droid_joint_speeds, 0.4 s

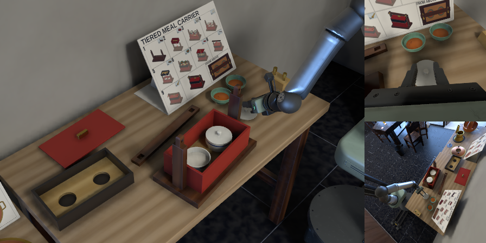R joints -34 29 29 121 91 -63 139, 441 325 845, 79 -18 -59, -22 -98 0, 36. Torso joints 384. Base. Camera -254 1359 1849, 53 -52 -67, -69 -72 1

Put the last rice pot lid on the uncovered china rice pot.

[0.00, 0.03, -0.01, 0.00, -0.03, 0.00, 0.03, 0.68, 0.000, 0.000, 0.000, 0.000]
